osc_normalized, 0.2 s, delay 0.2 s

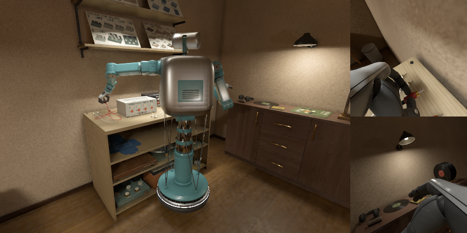R 394 -510 1037, 79 -46 -39, -36 -88 30, 96, tips 15 -12 123, 21 106 124, 4 106 125. L 416 684 911, 43 -5 -90, 40 -89 24, 2, tips 18 -34 107, 19 -56 108, 6 -45 62. Base. Camera -1298 307 1276, 94 -17 -29, -17 -99 1

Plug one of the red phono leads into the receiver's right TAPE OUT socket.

[0.000, 0.000, 0.000, 0.000, 0.000, 0.000, -1.00, 0.000, 0.000, 0.000, 0.000, 0.000, 0.000, 0.000, 0.000, 0.000, -0.116, -0.076, 0.242, -0.023, -0.008, 0.011, 1.00, 0.003, -0.022, -0.018, 0.002, 0.016, -0.013, 0.000, 0.000, 0.000, 0.000, 0.000, 0.000]
